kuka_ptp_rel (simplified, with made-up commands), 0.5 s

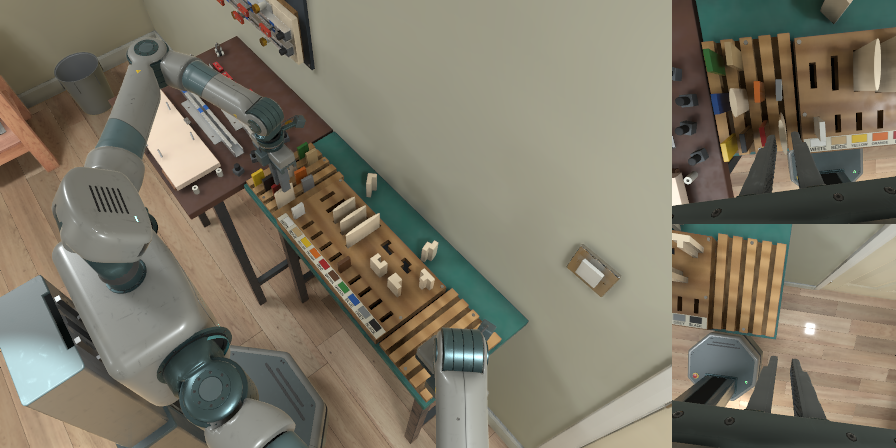R joints 91 82 -78 130 -82 100 -131, 407 -433 168, 0 0 -100, -1 -100 0, 21. L joints 93 56 -97 128 -92 85 -105, 476 262 78, 1 -1 -100, 4 -100 1, 24. Torso joints 722. Base. Camera 144 -550 1200, 28 46 -84, 80 -60 -6

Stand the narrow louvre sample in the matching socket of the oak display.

R: PTP_REL {A1 -0.01, A2 -0.05, A3 0.01, A4 0.00, A5 -0.01, A6 -0.01, A7 0.05}
L: PTP_REL {A1 -4.05, A2 -0.27, A3 -1.61, A4 -0.96, A5 -4.38, A6 -2.16, A7 0.43}
